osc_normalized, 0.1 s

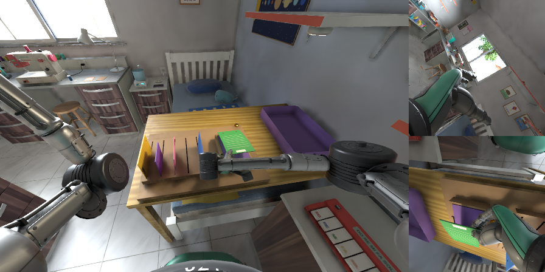R 463 -122 115, 88 -46 -15, -17 0 -99, 0, tips 15 40 124, 24 50 125, 6 52 125, -10 43 56, -22 42 51. L 508 376 635, 96 -23 17, -23 -97 0, 96, tips 15 12 123, 21 -106 124, 4 -106 125, -13 -107 122, -28 -104 102. Base. Head -2 41. Camera 104 -2 556, 73 -2 -69, -3 -100 0

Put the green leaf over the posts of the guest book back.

[0.001, -0.005, -0.015, 0.000, 0.000, 0.000, 1.00, 0.000, 0.000, 0.000, 0.000, 0.000, 0.000, 0.000, 0.000, 0.000, 0.000, 0.000, 0.000, 0.000, 0.000, 0.000, 0.000, 0.000, 0.000, 0.000, 0.000, 0.000, -1.00, 0.000, 0.000, 0.000, 0.000, 0.000, 0.000, 0.000, 0.000, 0.000, 0.000, 0.000, 0.000, 0.000, 0.000, 0.000, 0.000, 0.000, 0.000, 0.000, 0.000]
